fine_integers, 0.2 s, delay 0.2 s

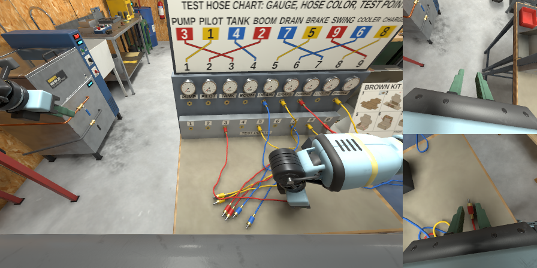R 311 -330 52, -11 -55 -82, -98 20 0, 27. L 503 437 260, 57 1 -82, 0 -100 -1, 27. Base. Head 0 47. Camera 143 0 549, 68 0 -73, 0 -100 0
31056,-32975,5208,16607,-20376,5158,2686,50272,43697,25950,-29925,32,-9336,2740,0,0,0,6,8194

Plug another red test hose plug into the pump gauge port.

31102,-33124,5004,16615,-20374,5161,2686,50276,43726,25926,-29926,31,-9334,2740,4,14,0,5,8182
